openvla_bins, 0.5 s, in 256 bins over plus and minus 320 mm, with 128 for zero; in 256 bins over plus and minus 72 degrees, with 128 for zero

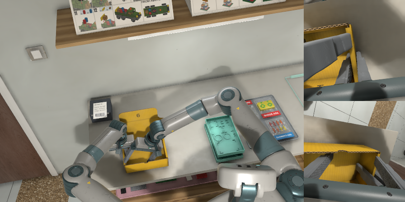R -72 299 1629, -39 66 64, -91 -16 -39, 114. L -138 296 1695, 7 66 75, -99 16 -4, 13. Base. Camera 1473, -7 -66 -75

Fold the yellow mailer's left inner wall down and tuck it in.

125 119 117 128 127 128 222 128 128 129 128 128 128 47 128 128 128
